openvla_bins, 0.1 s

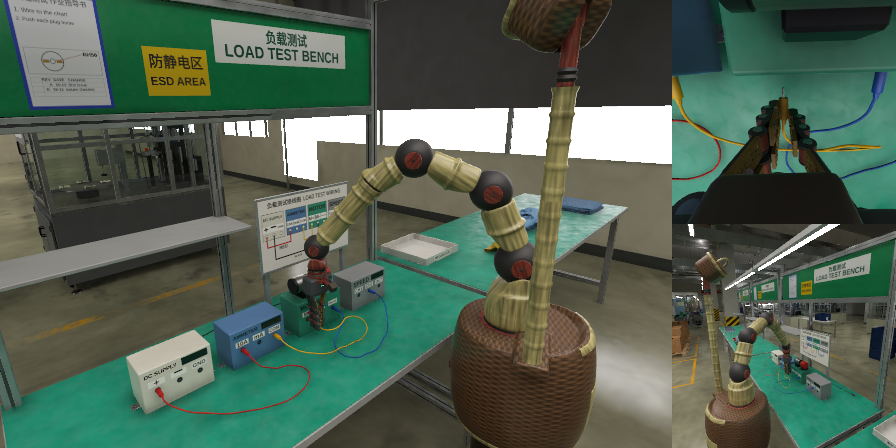R -62 337 1358, 0 95 32, 73 -22 65, 11. Base. Camera 785, -3 -96 -29

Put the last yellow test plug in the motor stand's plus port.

128 128 128 128 128 128 1 128 128 128
